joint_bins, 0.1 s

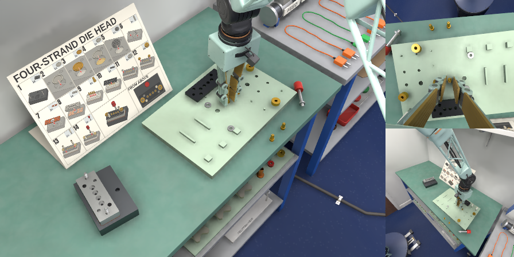R joints 24 53 89 0 38 -11, 831 -349 46, 0 0 -100, 22 98 0, 22. Torso joints 148. Camera 294 377 1041, 42 -44 -79, -72 -69 0

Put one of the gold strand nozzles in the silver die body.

128 128 128 128 128 128 0 128
